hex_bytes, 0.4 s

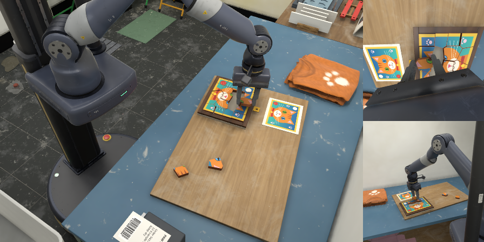R 220 734 739, -1 99 -10, -99 0 11, 41. Base. Camera 798, 0 75 66, 100 0 0

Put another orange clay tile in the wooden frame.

55790F81D7DE80195CA89800800800
